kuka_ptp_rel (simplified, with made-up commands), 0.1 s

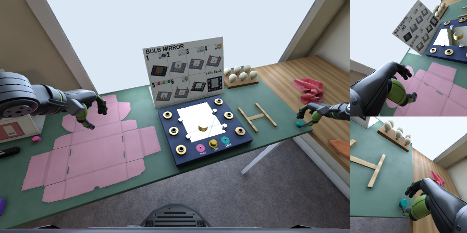R joints 58 68 -75 50 108 -37 -28, 517 -611 45, -1 0 -100, 100 -5 -1, 34, tips 15 22 125, 24 71 126, 6 71 125, -10 40 66, -22 39 60. L joints 70 79 -63 138 66 -71 47, 388 252 232, 0 0 -100, -97 24 0, 45, tips 15 -17 124, 24 -77 125, 6 -77 125, -10 -40 66, -22 -39 59. Torso joints 427. Base. Head 0 52. Camera 97 -1 610, 62 0 -79, 0 -100 0

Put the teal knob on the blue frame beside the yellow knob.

R: GRIP(34.2)
L: PTP_REL {A1 0.00, A2 4.97, A3 1.03, A4 -1.97, A5 4.97, A6 2.56, A7 -6.21}
L: GRIP(44.9)
